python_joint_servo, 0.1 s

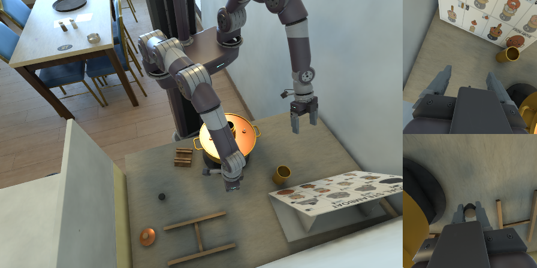R joints -1 73 5 58 0 43 -66, 593 -182 78, 1 0 -100, 92 -40 1, 27. L joints 5 27 46 74 59 6 -67, 580 212 179, 50 -4 -87, -9 -100 0, 84. Torso joints 785. Base. Camera 795 -389 877, -50 26 -83, 52 85 -5
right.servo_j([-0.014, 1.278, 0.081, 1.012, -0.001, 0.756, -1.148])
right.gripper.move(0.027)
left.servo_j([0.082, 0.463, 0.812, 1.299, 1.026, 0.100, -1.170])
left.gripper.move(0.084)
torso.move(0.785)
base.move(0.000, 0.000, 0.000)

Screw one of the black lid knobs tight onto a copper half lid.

right.servo_j([-0.028, 1.179, 0.078, 1.071, -0.005, 0.808, -1.348])
right.gripper.move(0.017)
